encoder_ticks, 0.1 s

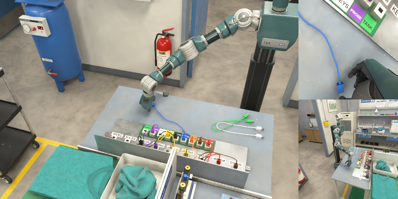R joints 42 54 -28 43 46 -89 -16, 427 -594 842, -73 -4 -68, 67 -19 -71, 27, tips 15 22 125, 14 85 125, 6 43 73, -10 41 66, -22 40 59. Torso joints 750. Base. Camera 1566 -164 2003, -68 -27 -68, -32 95 -5
2521,2658,1727,2535,2571,1037,1864,27,15,22,125,14,85,125,6,43,73,-10,41,66,-22,40,59,750,0,0,2048

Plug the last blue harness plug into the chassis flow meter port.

2382,2730,1759,2758,2545,1075,2068,23,15,21,125,15,74,125,6,43,75,-10,41,65,-21,39,60,750,0,0,2048
